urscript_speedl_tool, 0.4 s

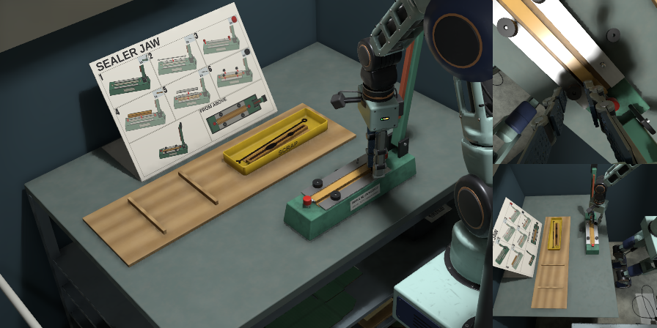R 201 1062 1337, 0 100 0, -17 0 99, 30. Base. Camera 1151, -5 61 79, 100 8 0

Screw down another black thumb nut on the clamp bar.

speedl(in_tool([0.001, -0.001, -0.002, -0.02, 0.00, 1.99]), a=5)
rq_move(233)
set_base([0.000, 0.000, 0.000])
